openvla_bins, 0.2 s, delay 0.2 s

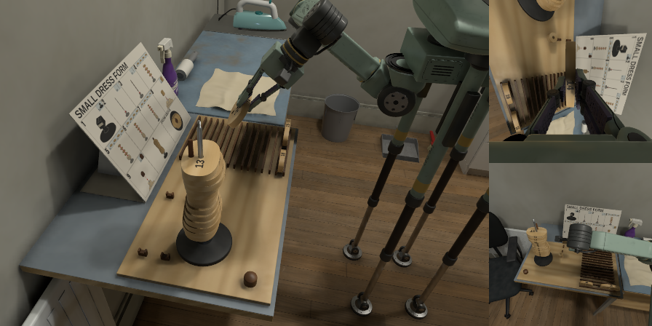R 8 -147 886, -63 57 53, -77 -57 -31, 15. Base. Camera 756, 4 -76 -65

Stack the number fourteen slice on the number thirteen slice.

123 123 99 132 109 148 0 128 128 128
